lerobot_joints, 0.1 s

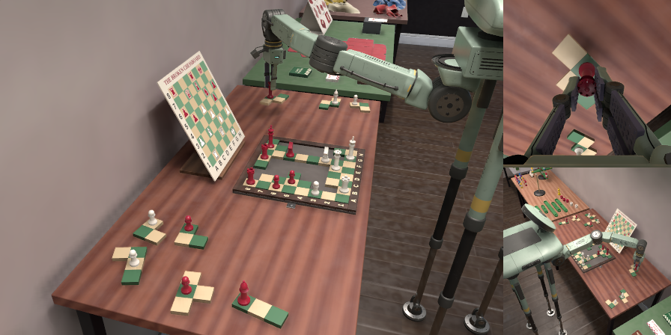R joints 4 103 96 55 75 92 -90, 791 -347 115, 0 0 -100, 52 -86 0, 19. Torso joints 617. Base. Camera 512 1240 731, 19 -83 -53, -97 -22 1
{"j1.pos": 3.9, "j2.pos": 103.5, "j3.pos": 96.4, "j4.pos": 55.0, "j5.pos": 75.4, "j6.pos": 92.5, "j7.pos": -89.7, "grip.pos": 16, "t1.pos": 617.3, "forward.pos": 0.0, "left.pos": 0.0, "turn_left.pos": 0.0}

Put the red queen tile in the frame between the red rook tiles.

{"j1.pos": 3.6, "j2.pos": 103.5, "j3.pos": 96.3, "j4.pos": 55.3, "j5.pos": 75.3, "j6.pos": 92.5, "j7.pos": -89.2, "grip.pos": 0, "t1.pos": 617.4, "forward.pos": 0.0, "left.pos": 0.0, "turn_left.pos": 0.0}
